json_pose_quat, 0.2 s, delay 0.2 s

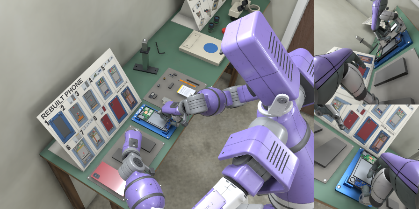R 447 16 32, 2 -1 -100, 100 -5 2, 12, tips 18 28 107, 17 66 108, 6 43 74, -10 40 66. L 520 194 58, 47 -27 -84, -31 84 -44, 55, tips 15 1 125, 15 -94 126, 6 -44 74, -10 -40 66. Base. Camera 87 708 1159, 32 -52 -79, -85 -53 0
{"right": {"position": [0.447, 0.016, 0.032], "rotation": [0.010, 0.725, 0.689, 0.006], "gripper": 0.012, "thumb": [0.018, 0.028, 0.107], "index": [0.017, 0.066, 0.108], "middle": [0.006, 0.043, 0.074], "ring": [-0.010, 0.040, 0.066]}, "left": {"position": [0.520, 0.194, 0.058], "rotation": [0.208, -0.207, 0.937, -0.188], "gripper": 0.055, "thumb": [0.015, 0.001, 0.125], "index": [0.015, -0.094, 0.126], "middle": [0.006, -0.044, 0.074], "ring": [-0.010, -0.040, 0.066]}, "base": [0.000, 0.000, 0.000]}

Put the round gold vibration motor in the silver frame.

{"right": {"position": [0.481, -0.036, 0.041], "rotation": [0.010, 0.758, 0.652, 0.006], "gripper": 0.006, "thumb": [0.018, 0.034, 0.104], "index": [0.018, 0.060, 0.106], "middle": [0.006, 0.043, 0.073], "ring": [-0.010, 0.040, 0.064]}, "left": {"index": [0.015, -0.095, 0.126]}}
